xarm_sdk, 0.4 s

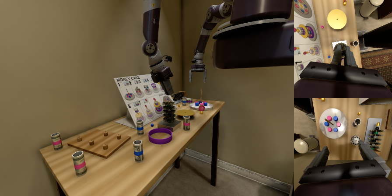R 405 -463 986, -3 24 -97, 99 16 1, 94. L 364 22 985, -15 -41 -90, -95 32 1, 14. Base. Camera 26 567 1097, 65 -73 -21, -76 -65 -7
right.set_servo_cartesian([405.2, -463.3, 986.4, 179.7, -13.9, 99.4])
right.set_gripper_position(850)
left.set_servo_cartesian([364.3, 21.8, 985.1, 179.1, -25.7, -108.2])
left.set_gripper_position(130)
base.move(0.0, 0.0, 0.0)

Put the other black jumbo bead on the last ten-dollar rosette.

right.set_servo_cartesian([405.1, -463.0, 986.6, 179.7, -13.9, 99.4])
left.set_servo_cartesian([363.6, 19.3, 978.0, 179.7, -26.1, -108.5])
left.set_gripper_position(103)
base.move(0.1, -0.1, 0.0)
